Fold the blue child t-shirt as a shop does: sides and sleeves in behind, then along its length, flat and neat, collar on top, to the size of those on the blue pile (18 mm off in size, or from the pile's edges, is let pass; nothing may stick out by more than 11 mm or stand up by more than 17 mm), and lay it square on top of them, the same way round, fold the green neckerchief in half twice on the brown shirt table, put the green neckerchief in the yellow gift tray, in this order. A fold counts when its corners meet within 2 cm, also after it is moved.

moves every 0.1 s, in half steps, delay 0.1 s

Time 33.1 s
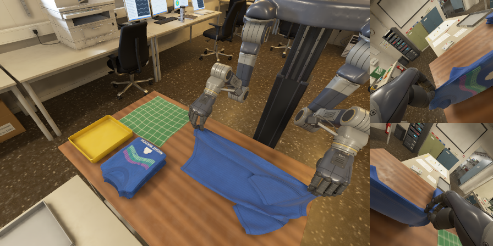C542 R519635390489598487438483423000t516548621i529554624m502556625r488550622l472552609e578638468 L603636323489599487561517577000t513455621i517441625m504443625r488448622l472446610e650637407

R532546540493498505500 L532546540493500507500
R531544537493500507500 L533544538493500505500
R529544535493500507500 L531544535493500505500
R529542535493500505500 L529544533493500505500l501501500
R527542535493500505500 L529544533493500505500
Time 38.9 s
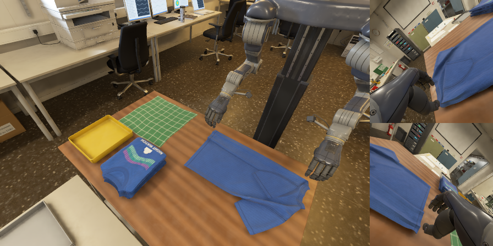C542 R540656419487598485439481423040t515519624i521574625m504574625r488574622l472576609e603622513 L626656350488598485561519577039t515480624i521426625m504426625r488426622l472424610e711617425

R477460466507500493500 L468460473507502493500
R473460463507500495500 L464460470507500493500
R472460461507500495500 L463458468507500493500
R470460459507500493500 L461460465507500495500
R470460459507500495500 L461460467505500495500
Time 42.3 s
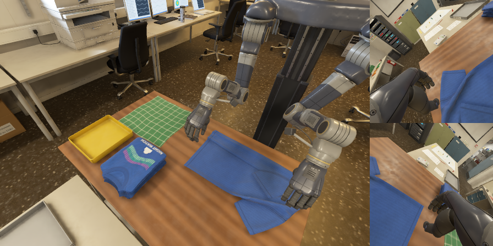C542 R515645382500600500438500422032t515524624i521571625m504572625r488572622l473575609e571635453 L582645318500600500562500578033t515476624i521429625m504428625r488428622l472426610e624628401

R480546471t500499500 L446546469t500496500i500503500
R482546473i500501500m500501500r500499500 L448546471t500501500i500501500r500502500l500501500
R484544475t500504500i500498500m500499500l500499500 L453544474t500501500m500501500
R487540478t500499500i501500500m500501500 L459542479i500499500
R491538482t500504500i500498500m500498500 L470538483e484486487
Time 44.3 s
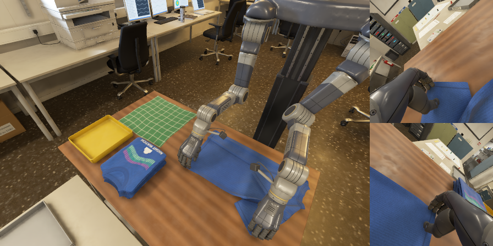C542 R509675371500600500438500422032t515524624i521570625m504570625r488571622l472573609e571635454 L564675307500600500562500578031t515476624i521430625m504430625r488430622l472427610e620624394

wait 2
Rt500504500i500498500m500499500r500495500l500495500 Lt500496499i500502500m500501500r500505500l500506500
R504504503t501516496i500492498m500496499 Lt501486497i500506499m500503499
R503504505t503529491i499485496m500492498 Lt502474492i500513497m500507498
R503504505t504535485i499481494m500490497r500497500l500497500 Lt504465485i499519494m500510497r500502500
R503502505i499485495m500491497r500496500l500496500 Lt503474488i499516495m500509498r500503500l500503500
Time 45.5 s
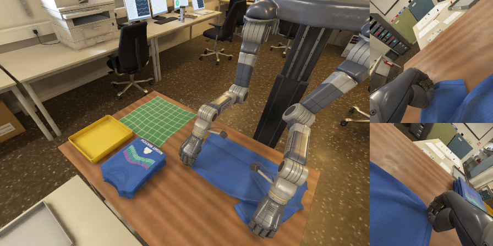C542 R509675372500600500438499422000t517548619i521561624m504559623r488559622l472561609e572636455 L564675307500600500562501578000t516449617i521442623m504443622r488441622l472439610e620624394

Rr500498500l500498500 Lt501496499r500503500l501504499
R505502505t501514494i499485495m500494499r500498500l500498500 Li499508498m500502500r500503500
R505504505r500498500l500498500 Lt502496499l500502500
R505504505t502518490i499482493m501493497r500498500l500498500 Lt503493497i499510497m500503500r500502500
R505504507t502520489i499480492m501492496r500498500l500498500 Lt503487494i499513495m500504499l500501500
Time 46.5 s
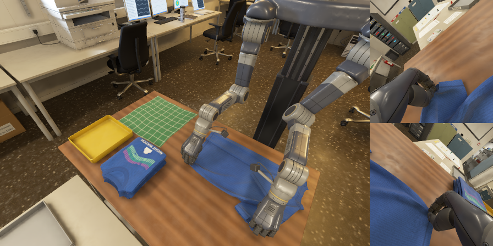C542 R511675374500600499438499422000t515548620i517561625m503556624r488554622l472555609e573636456 L564675307500600500562500578000t515447618i525449623m504445623r488447622l472446609e620624394

Rt505524486 Lt504481489i495511495m500509497r500502500l500502500
Rm501491496r500499500
Ri496479491l500499500 Lm501508497r500502500
Rm501491496r500499500 Li497511495l500501500
Rt503523487
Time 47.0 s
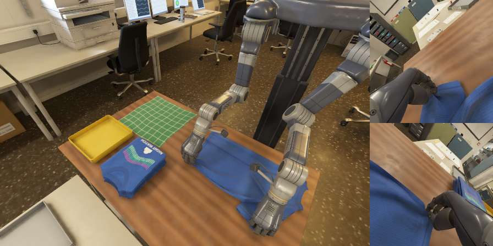C542 R510675374500600499438499422000t517549619i527555625m504556624r488552622l472554609e573636456 L564675308500600500562500578000t515441616i523452622m503447624r488450622l472448609e620624394

Rl500499500 Li498512494
R502500502m501490496r500499500 L502498500i499513493
R502496502t503523486i492483492 L502494498m502508496
R502492500 L503490494
R502490500i493482492m501489495l500499500 L503486492i498511495
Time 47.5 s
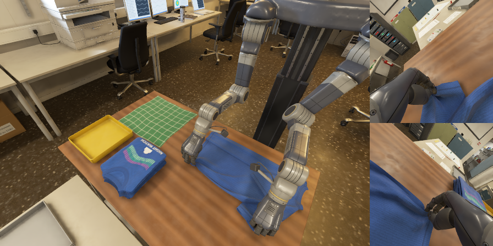C542 R511674374500600500438500422000t515551619i525556625m504557625r488551622l472553609e573636456 L564675307500600500562500578000t514441616i522453622m503447624r488450622l472448609e620624394

R502490500i496480491r500499500 L503488492t505486491
R502492502t506522487 L502490490
R500494502 L502494486m502509496r500501500l500501500
R500496502m501487494 L502496486i499512494
R500496502t505522487 L502496488
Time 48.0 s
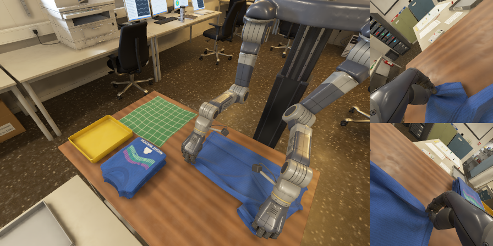C542 R511673374500600500438500422000t515551619i525555625m504557626r488550622l472552609e572636456 L564672304500600500562500578000t513441616i521453622m503447624r488450622l472449609e618622391

L501496492
Ri494481491
Rt505523486r500499500l500499500 L502498500t506485491
hold
hold
Lm502510495
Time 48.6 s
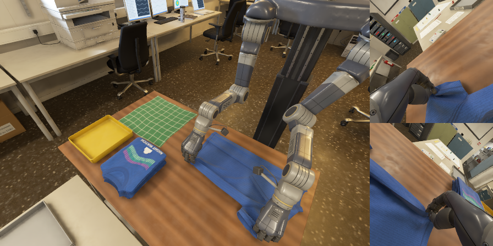C542 R510672374500600500438500422000t514552619i524555625m504558626r488549622l472551609e572636456 L564672302500600500562500578000t513440616i520453622m503447625r488451622l472449609e618622390

L502496502i499513494
R502496502 L504492503
L505484505t506485490m501510494r500501500l500501500
R504494503498500502500 L507474507498500502500
R504492503497500504500 L509466507497500504500
R503490505497500504500 L511460510497500504500
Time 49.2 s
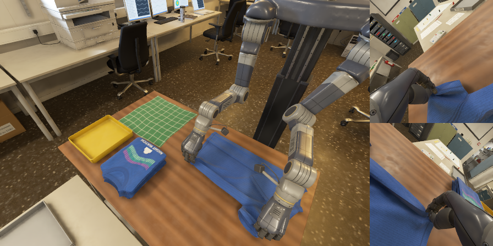C542 R511672374499600499438499422000t514552619i524555625m504558626r488549622l472551609e573636457 L565669303500600499562501578000t514440616i522453623m504447626r488452622l472450609e618622392

R503490505495500503500 L512460512495500503500e498502514
R503492505 L514462512
R503492505496500501500 L514464514498500502500
R503492505495500503500 L514466516495502503500
R505492505495500505500 L517468519495502503500
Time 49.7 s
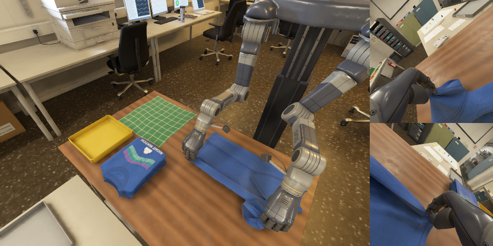C542 R511669375497600495438494422000t514552619i524555625m504558626r488549622l472551609e574637459 L568658306496600496562506578000t514440616i522453623m504447626r488452622l472450609e620625397

R507492507495500503500 L521470522497500504500
R507492507495500503500 L523472524495500503500
R505494507495500505500 L522476526495500503500
R507496507495500505500 L524480528495500505500
R507494509495500505500 L524484528495500505500
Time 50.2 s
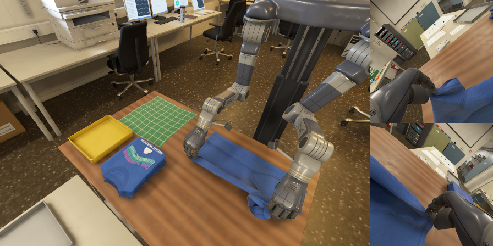C542 R512668376493599491438488422000t514552619i524555625m504557626r488549622l472551609e577638464 L573650312493599491562512578000t514440616i522453623m504447625r488452622l472450609e626629403

R509496509493500505500 L526486528493500505500
R509496509493500505500 L526488530493500505500
R509496509493500507500 L527490533493500505500
R509496509491500507500 L527492533493500507500
R510500512493500505500 L527496533493500507500
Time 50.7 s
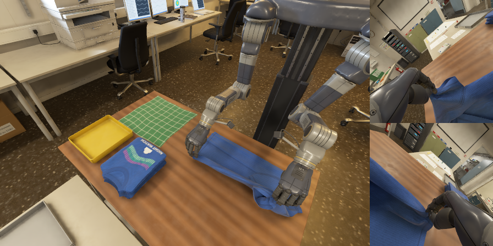C542 R514667378487598485439480423000t514552619i524555625m504557626r488549622l472551609e580638470 L579647320488598484561520577000t514440616i522453623m504447625r488452622l472450609e640635409

R510500512493500505500 L529502535493500505500
R508500511493500507500i495480490 L531508535493500505500
R510502512493500507500 L531514535493500507500
R510502512491500507500 L531516535495500507500
R510502512491500507500i495480491 L529516535495500505500
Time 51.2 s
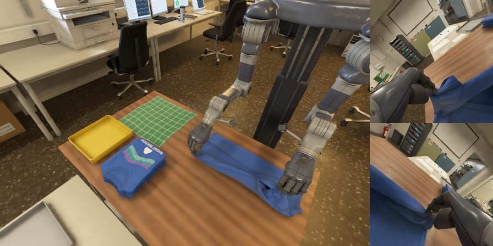C542 R516667381482596478440472425000t515552619i525555625m504557626r488549622l472551609e583638477 L587649330482596477559529575000t514440616i522453623m504447625r488452622l472450609e666638410

R508502511493500505500 L526518530493500505500
R509504509495500505500 L522522528493500505500e584484481
R507504509495500505500i498479490 L520524525495500503500e572482483
R507504509493500505500 L519524523495500503500
R505504509493500503500 L519526521495500505500
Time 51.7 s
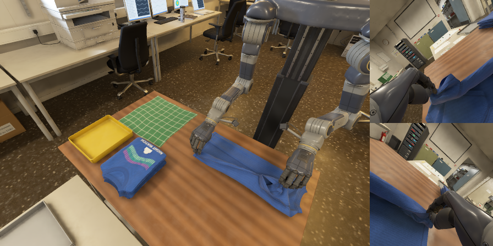C542 R518668383477593472442464427000t513551619i521556626m504557626r488549622l472551609e586637483 L593654337478593472558536573000t514440616i522453623m504447625r488452622l472450609e688633406

R507506509495500503500 L519528521495500505500
R505504509495500505500 L517526521495500503500
R505504507495500503500 L513524518495500503500
R503502505496500501500 L512520514
R503502505498500502500 L508516511498500502500
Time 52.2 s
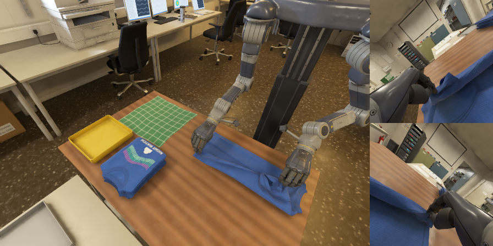C542 R519669385474591468443459429000t513551619i521556626m504557626r488549622l472551609e588636487 L597662342474591468556541572000t514440616i522453623m504447625r488452622l472450609e697629408

L505510507
hold
L502500502
hold
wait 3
R502502502498500502500 L502502500498500502500
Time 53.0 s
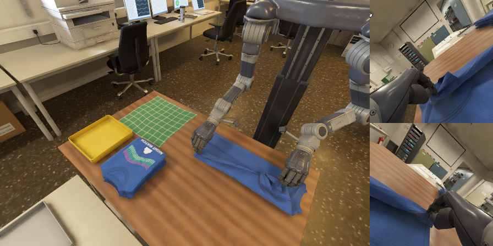C542 R519670385474591467444458429000t513551619i521556626m504557626r488549622l472551609e588636487 L597663343474591467556542571000t514440616i522453623m504447625r488452622l472450609e698629409

R501502504495500503500 L502508500495500503500
R501504504493500505500 L502514500493500505500
R503506505491500507500 L500518500491500509500
R503508505491502509500 L500520498489500508500
R503506505493500507500 L500520502491500509500
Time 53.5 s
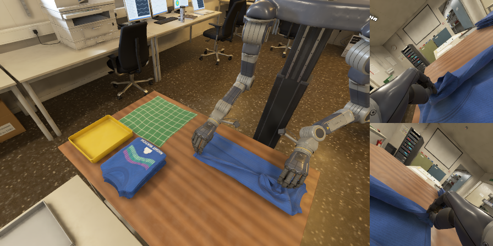C542 R520671386470588462445452431000t513551619i521556626m504557626r488549622l472551609e590635490 L597667342470587462554549569000t514440616i522453623m504447625r488452622l472450609e698629414

R503506505493500505500 L500518502493500507500
R503504505495500503500 L500514502495500503500t505487491
Rt505515492i499483493m501489495r500502500l500502500 Lt503494497i498509496m500504498r500498500l500498500
R504500503t503498501i500494497m500496497r500506500l500505500 L502502502t501511505i499499500m500497501r499493500l500494500
R504500503502500498500t502485505i500502500m500501499r500508500l500507500 L501502504502502498500t501524508i500491502m500492502r500489501l500491500
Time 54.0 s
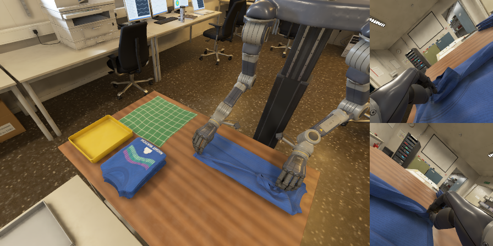C542 R520672386467585459447447433000t513551619i521556626m504557627r488550622l472552609e591635490 L597670342466584458552554566000t514440616i523452623m504450623r488451622l472449609e696629418

R502498502503500496500t502483505i499503500r500508500 L503502505505502497500t501523508m500493502r500492500
R502496502505500497500t504479505i499506500m501503499r500507500l501506500 L504498503505500497500t501526508i499488502m500490501r500493500l500492500
R502498502505500497500t502489502i500504500m500503500l500506500 L504498503505500497500t501524509i500490503m500492502r500497499l500496500
R501498504507500495500t500493500i500506500m500506500r500506500l500507500 L503498505505500495500t501528509i499485503m500490502r500494500l500493500
R503498507509500493500t499499500i500503500m500503500r500504500e488500502 L505498505507500491500t501526509i500489503r500498500l500498500
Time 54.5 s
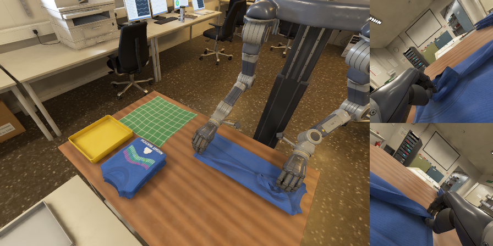C542 R520672387470588462445452432016t516530625i521561625m504561625r488561622l472562609e590635490 L598671343469587461554550568000t514443616i522450622m504447623r488439621l472438609e698629415

R505498507509500491500t499495500i500505500m500506500r500506500l500507500 L505498507512498490500t501531509i501483503m500486503r500493500l500493500
R505496507509500491500t500497500i500503500m500503500r500503500l500504500 L505498509514500490500t501526509i501488504m500491503r500501500l501500500
R505496509511500492500t500495500i500505500m500505500r500505500l500505500 L507498509514500490500t501533509i501482504m500489503r500494500l501494500
R509496507511500492500t500498500i500503500r500503500 L509498509512500490500t501527509i500487504m500491503r500501500l500501500
R511496510509500491500t500498500i500503500l500503500 L508496511509500491500t501533509i500481504m500488503r500495500l500495500
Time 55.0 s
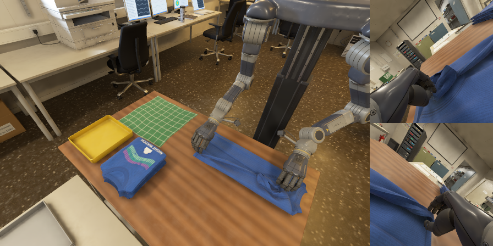C542 R522672389477593471442463427028t515525625i521568625m504568625r488569622l472570609e588636490 L599671345477593472558536573000t514444615i522450621m504446621r487433622l473431609e699628409

R510496512509500493500m500501500r500501500 L510494514507500493500t501527510i500486504m500490504r500502500l500502500
R510494514507500493500t500499500m500501500 L512494516507500493500t501532510i500480504m500485504r500496500l500496500
R512492516507500493500t500499500r500501500 L514492516507500495500t501528510i500485505m500490504r500502500l500502500
R512490516507500495500 L514492514507500495500t501532510i500480505m500487504r500496500l500497500
R510490512507500495500t500499500m500501500 L512490512507500495500t502514503i499494501m501497501r500501500l500501500
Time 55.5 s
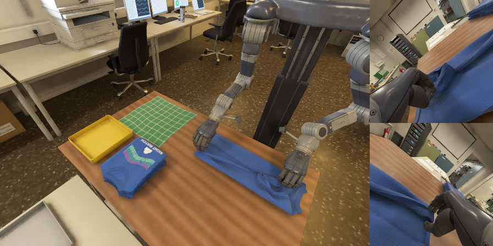C542 R525670392483596479440473425031t515524625i521570625m504570625r488570622l472572609e588635490 L602670349483596479560527575016t514466623i522436625m504435625r487432622l472430609e701627408

R509484509507500495500 L510484512507500495500t500507501i499495500m500496500r500497500l500497500
R509478509507500495500t500499500i500501500r500501500l500501500 L511478510507500493500t500503500i500498500m500498500r500499500e504498488
R509472509507500493500 L511472510507500493500t500503500i500497500m500497500r500497500l500497500e502500486
R509468509507500493500t500499500 L511468510507500495500t500502500
R507464509507500495500 L509466506507500495500
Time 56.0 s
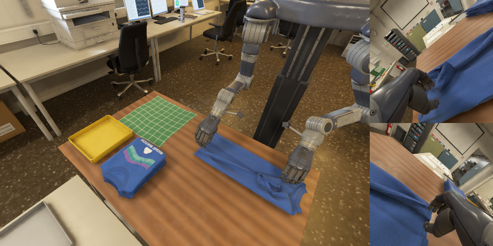C542 R527665395488598486439481423033t515523625i521571626m504571625r488572622l472573609e587636488 L605664352488598485561519577032t515477624i521430625m504430625r487429622l472427609e701627406

R507462507507500495500t500499500i500501500m500501500r500501500l500501500 L508464501507500495500t500501500i500499500m500499500l500499500
R510464504507500495500 L505464497507500495500
R510462502505500495500t500499500m500501500 L503464494505500495500t500501500i500499500m500499500r500499500l500499500
R512460500505500495500l501501500 L502462490505500495500
R514458498505500495500t500499500i500501500m500501500r500501500 L500458486505500495500t500501500i500499500m500499500r500499500l500499500
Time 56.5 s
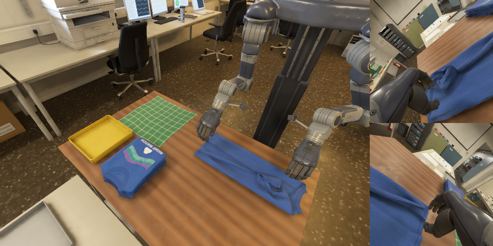C542 R529656396492599491438488422035t515522625i521572626m504572626r488572622l472574609e586637484 L607656351492599491562512578034t515478624i521428625m504428625r487428622l472426609e697630406

R517456495507500497500l500501500 L501456484505500495500
R517454495507500497500t501498500i500501500m500501500l500501500 L501456484505500497500t500502500i500499500m500499500r500499500l500499500
R519456493505500495500 L501456482505500497500
R519458493505500495500i500501500m500501500r500501500l500501500 L501458480505500495500i500499500m500499500r500499500l500499500
R517460493505500497500 L501462482
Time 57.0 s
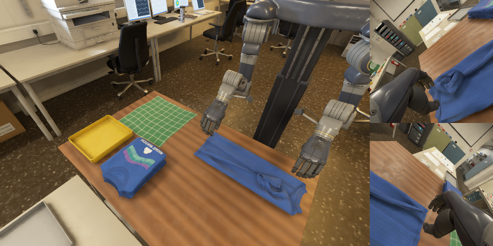C542 R535643394497600496438495422038t515520625i521573626m504573626r488573622l473575609e581638472 L607643346497600496562505578038t514480624i521427625m504427625r487426622l472425609e670638410

R515462492503500496500i500501500l500501500 L501464484503500496500i500499500m500499500r500499500l500499500
R517468495503500496500 L500468486503500496500e391494513
R515474494 L500474488503500496500
R511480496502498498500 L499482492
R506488499 L501488494
